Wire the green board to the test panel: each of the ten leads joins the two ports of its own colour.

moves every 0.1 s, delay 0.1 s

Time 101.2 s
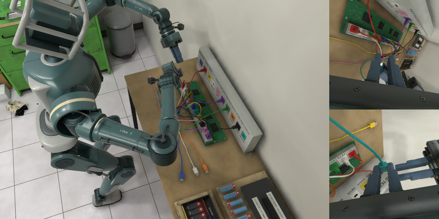C556 R518734466516558580461429559015e504694348 L525729477540571442540430442015e441692550

R513501482498500499500 L487510506508486506500
R517502476496501498500 L485511504509485506500
R520502472494502497500 L486512505509484507500
R523502468492503496500 L486512504509484507500
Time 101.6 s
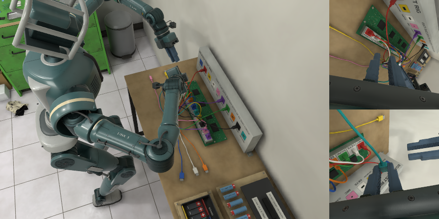C556 R524735457518561577460433562015e501693342 L519733480543581460558441444017e438685551

R525502466491503496500 L486512505509484507500
R525503466491503496500e490494485 L486512505508485507500e506483491
R526503466492503495500e490494486 L486513504508485507500e508484489
R526503465492503495500 L486512504509484506500e510488488
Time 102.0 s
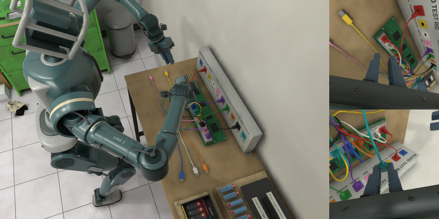C556 R535736442525569568459444572015e497691335 L513738483542589481576455453017e440678548

R526503465491504496500 L486512505509484506500
R525503466491503496500 L486512505509485507500
R525504466491503496500 L487513504509485507500
R526504465491503496500 L487513504509484507500
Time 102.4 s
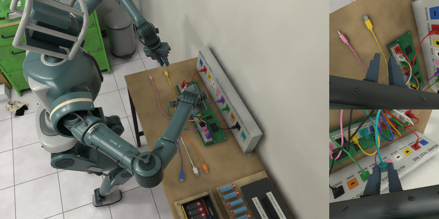C556 R546737426533576557460457581015e493691330 L507744485534594503589468467017e444674542

R526504465492503495500 L487513504508484507500
R526505466492503495500 L487513504508485507500
R525506466491503496500e497497497 L487513504509485506500
R525506466491504496500 L487514504509484506500
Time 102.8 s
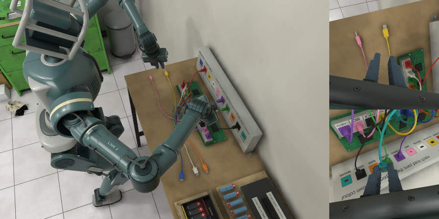C556 R557740411540580545461470587015e490691327 L501750487522595523597481487017e451672535

R526506466492504495500 L488514504509484507500
R526509466492503495500 L488514504509485507500
R524513469491503496500 L489514503508485507500
R521518473491503496500 L489515503508485507500
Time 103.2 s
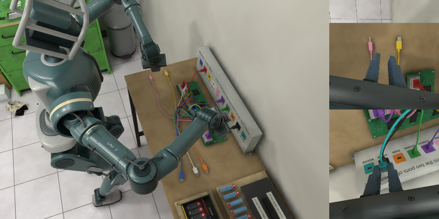C556 R569743395547582532464485592015e489691325 L496756488505592539599491509017e458674527

R517523482492503495500 L490516503509485506500
R513527494493502496500 L491516503509485506500e513511482
R511523502495502497500 L493517503508486506500e512513483
R512514505497502498500 L495517502506488505500
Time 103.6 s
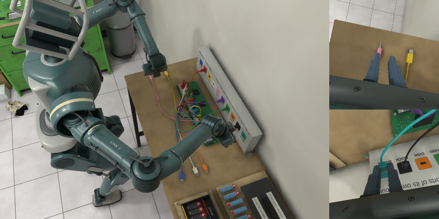C556 R575754389553582521467498594015e491693328 L492763490485585550595498531017e464679519

R510507504 L496513501504492503500
R505502502 L498506500
hold
R500499500 L501500500500500500500
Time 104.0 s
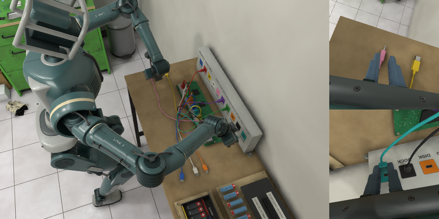C556 R579757391554582519468500595015e494694332 L490768490477582552592500540017e467684515

hold
L500500500
R503500500 L498505502500502500500
R508501501500500499500 L496513506500505500500
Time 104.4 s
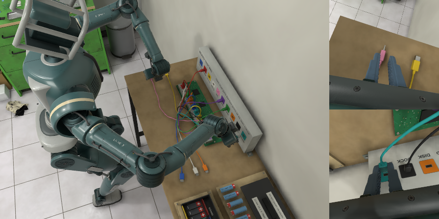C556 R579757391554582519468500595015e494694332 L490768490477582553592500540017e467684515

R509501503500499498500 L496518508500506500500
R508500502 L497517505500504500500
R507500502 L499512502500502500483
R506500502
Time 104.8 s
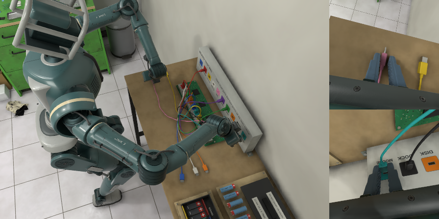C556 R583757391556581519467500594015e496695333 L489775493481582554594500534017e467687516

R507500503 L500501500
R509500503
R511500504e505497509
R514500505
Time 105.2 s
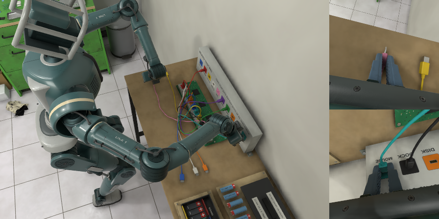C556 R585757392555582519467500595015e498695336 L488775493481582554594500533010e467688516

R515500505
hold
R509500503
R505500501
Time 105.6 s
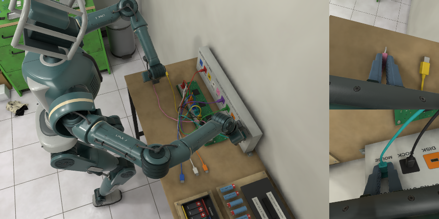C556 R586757392554582518468500595015e499694338 L488775493481582554594500533010e467688516

R502500500
R499500500
R498500500
hold
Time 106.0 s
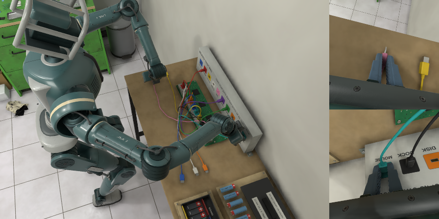C556 R586757392556581519468500595015e498694337 L489776493481582554594500533010e467688516

hold
R499500500500500500510
R498500500500500501509
hold
hold
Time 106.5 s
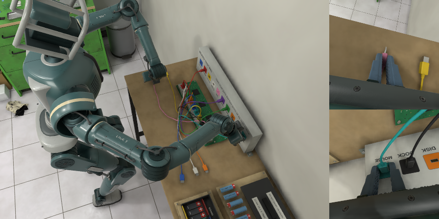C556 R585757392555581519468500595025e498694336 L489775493481582554594500533010e467688516

R498495498500501500500 L500495500
R493486496500503500500 L500486500500501500500
R488480494500507499500 L502477499500504500500
R484480493500513500500 L503471497500510500500
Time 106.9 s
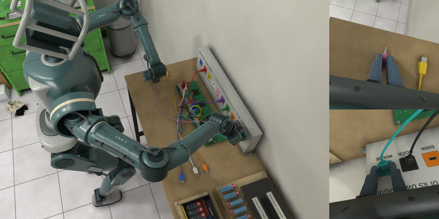C556 R584754392556581518470500595024e497693335 L489773493481582554595500533010e467686516

R481482491500517501500 L506468496500514500500
R479484489500517500500 L509466494500515501500
R478487488500517500500 L513467491500515501500
R477489487500518500500 L517470488500515500500
